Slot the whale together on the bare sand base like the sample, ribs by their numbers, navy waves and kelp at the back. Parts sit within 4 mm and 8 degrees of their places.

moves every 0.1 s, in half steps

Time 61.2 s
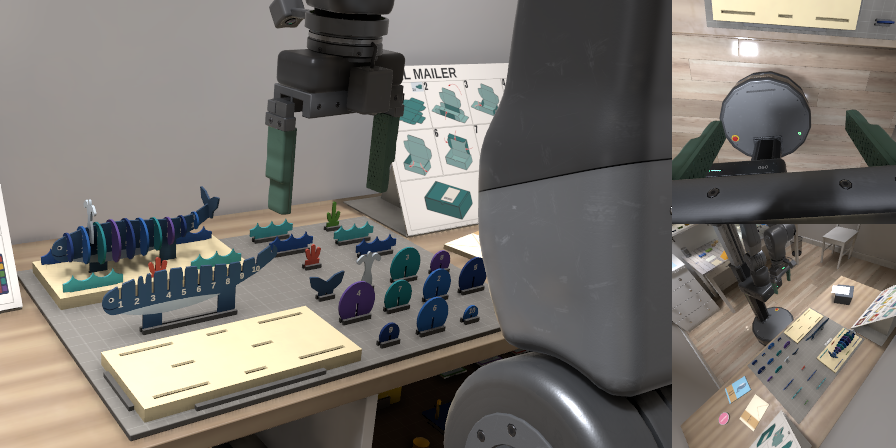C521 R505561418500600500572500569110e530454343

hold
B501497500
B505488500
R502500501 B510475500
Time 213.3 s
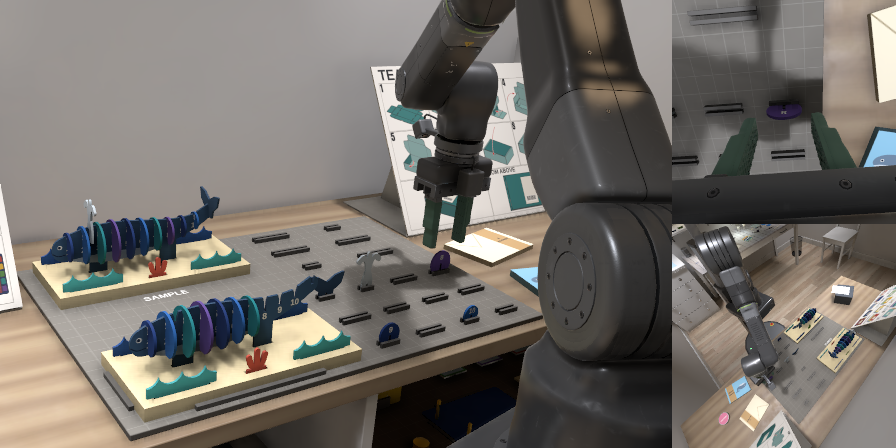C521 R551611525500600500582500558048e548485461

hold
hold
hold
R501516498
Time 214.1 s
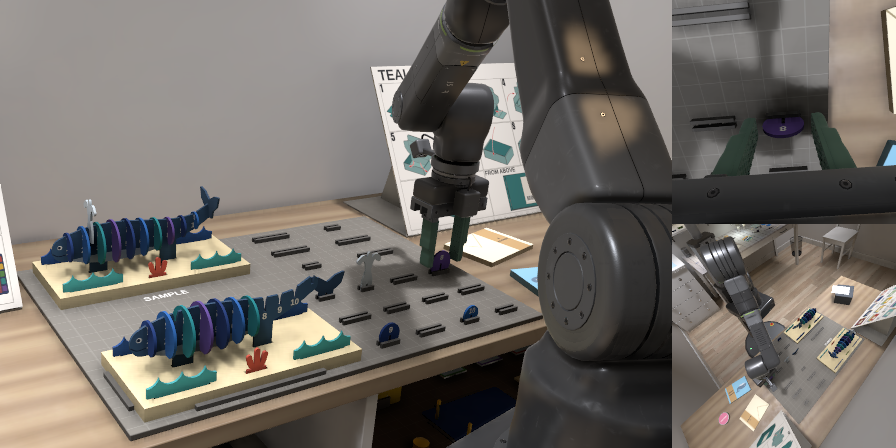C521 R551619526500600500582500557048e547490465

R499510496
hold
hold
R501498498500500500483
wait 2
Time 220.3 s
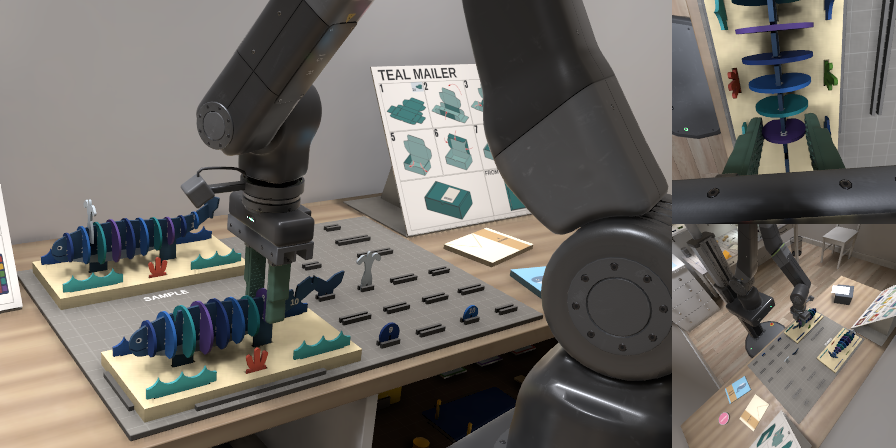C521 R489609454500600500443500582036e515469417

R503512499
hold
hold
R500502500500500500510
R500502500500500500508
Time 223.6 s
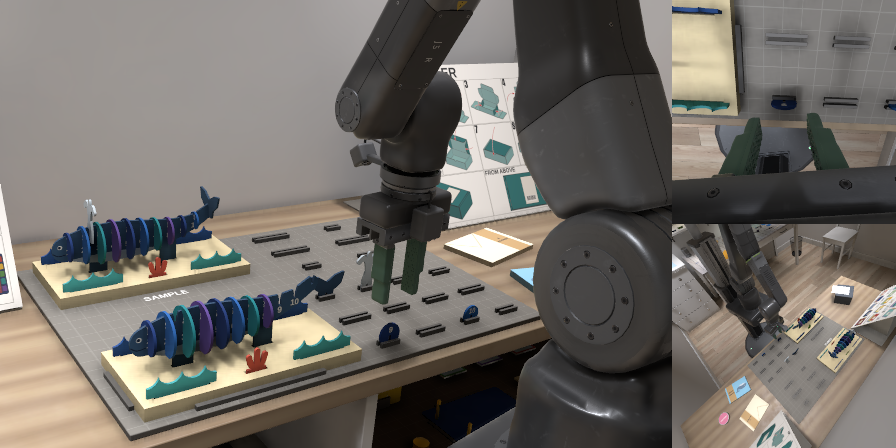C521 R528608467500600500576500565040e535465428

R501540498500520500500
R501524498
R501508498500504500500
hold
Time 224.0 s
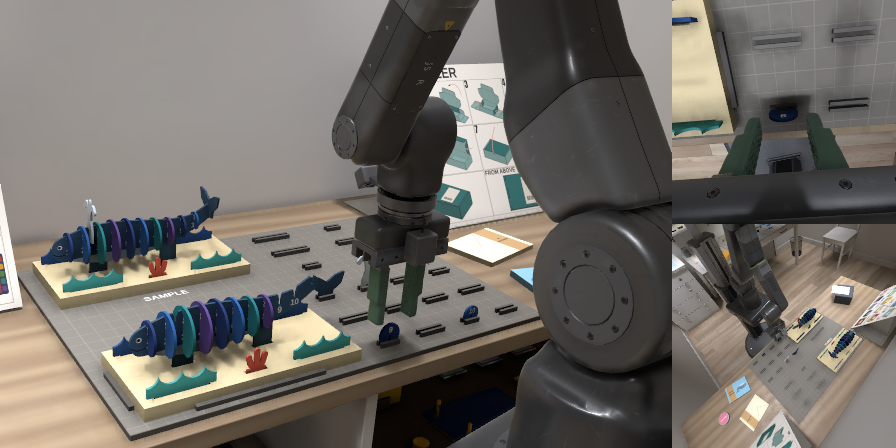C521 R527614467500600500582500557040e531469433

hold
R501512498
R501526498
R501532498
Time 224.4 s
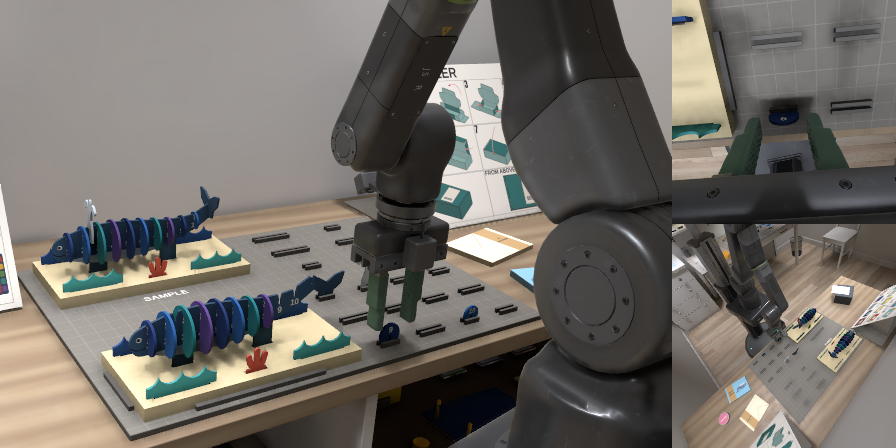C521 R527616467500600500582500557040e529471435

R500528500
R503518499
R503508499
hold
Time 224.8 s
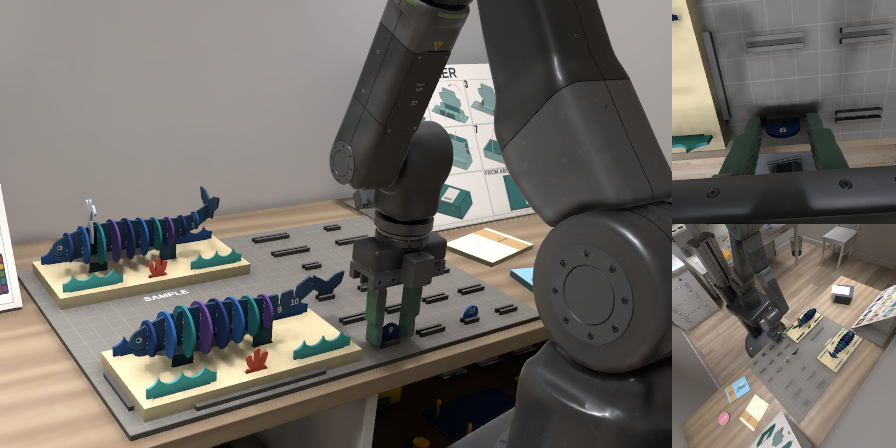C521 R528621467500600500582500557040e527474439

hold
R500498500502500501483
hold
R501500498
hold
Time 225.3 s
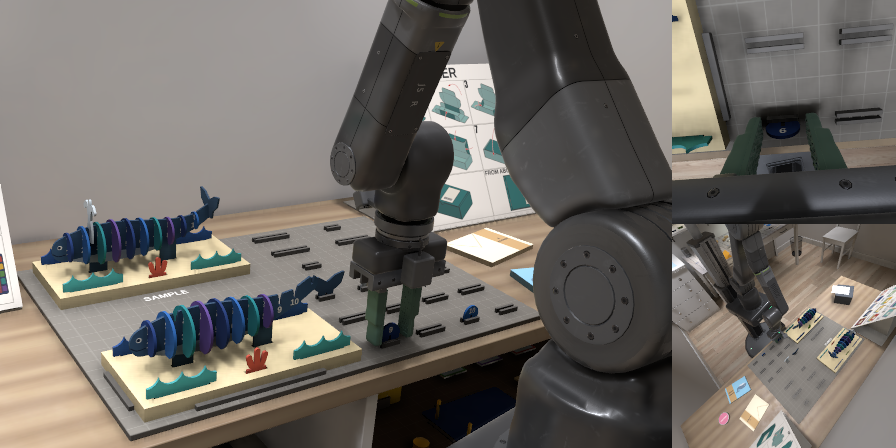C521 R528621467500600501582500557030e527474439

hold
hold
R501500498500500500493
R501500498500500500504
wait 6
R499478497500498500500
R499456497500492500500
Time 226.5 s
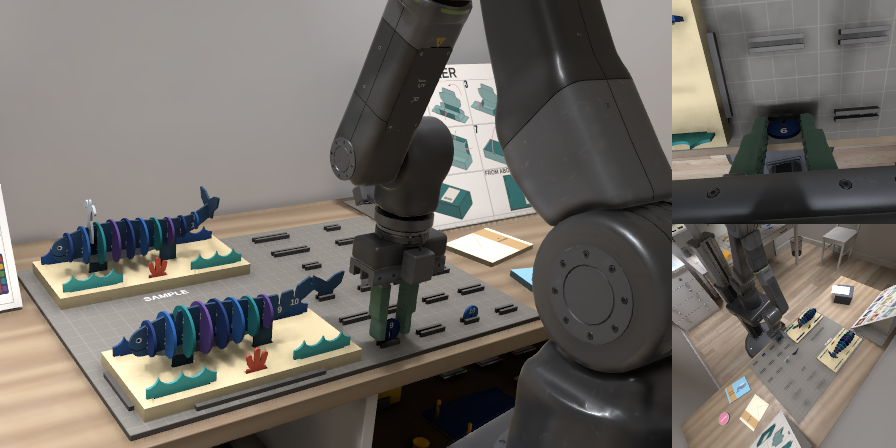C521 R527618467500600501581500558029e528473437

R499446497500480500500
R497450497500468500500
R493452496500462500500
R487454494500460500500
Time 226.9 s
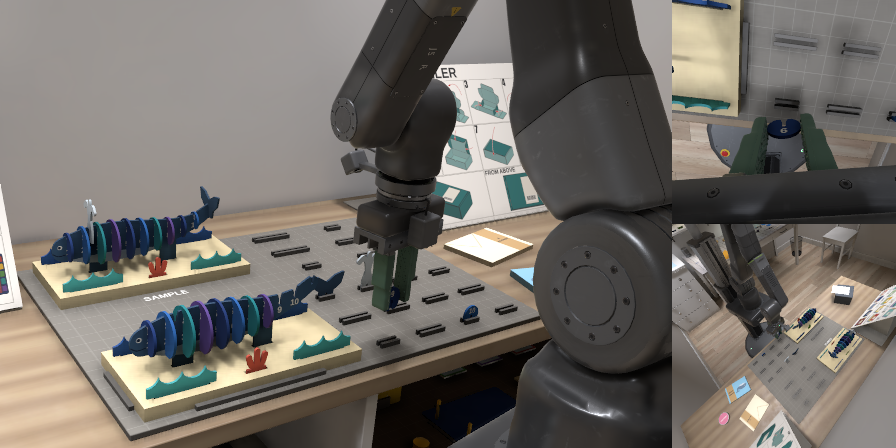C521 R526607466500600501565499576029e534466428

R483456495498460499500
R477458493498460499500
R474462490500462500500
R470466489500462500500
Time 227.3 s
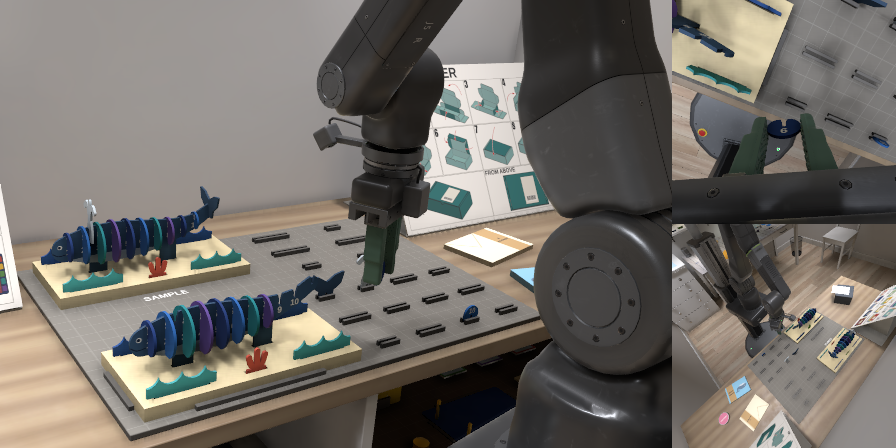C521 R521599465500600500541500591029e537462420

R466470487500460500500
R464472489499460502500
R460476488499462502500
R460480486500462500500
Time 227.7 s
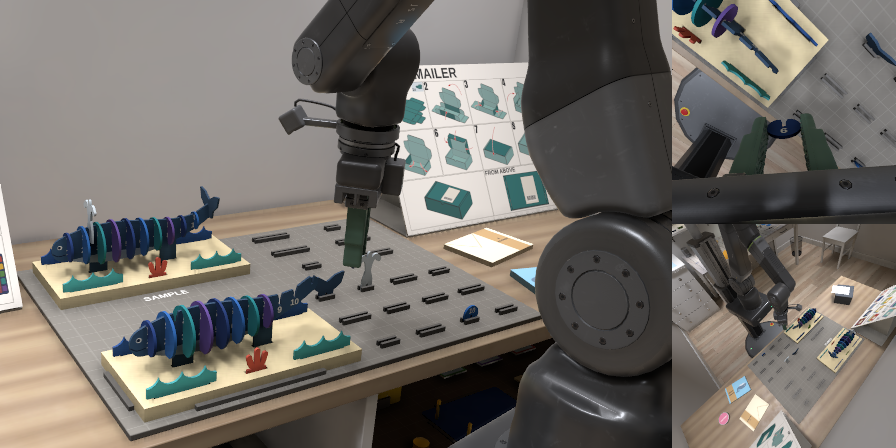C521 R513593463500600500513500599029e537460414

R459484485500462500500
R457484485500462500500
R456488486500460500500
R456492486500460500500
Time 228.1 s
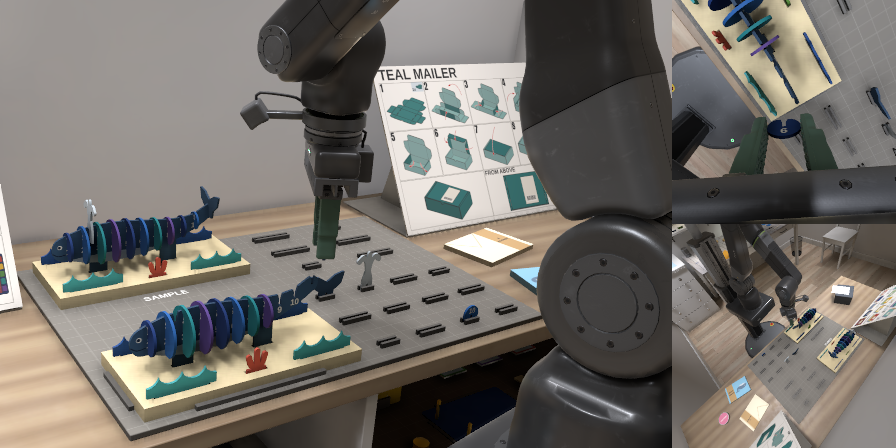C521 R503590460501600500483500599029e535459411

R456500486499462502500
R459508485499462502500
R466522487500460500500
R473532492500462500500
